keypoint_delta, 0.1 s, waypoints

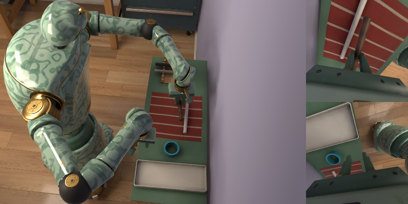R -43 1026 511, 1 100 8, -99 0 12, 33. L 125 1078 751, -1 100 1, -100 -1 -6, 17. Base. Camera 1133, 0 82 57, 100 0 0

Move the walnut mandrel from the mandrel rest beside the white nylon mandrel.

R500500501499500500499500499 L500503462518500502485499492 B500500500
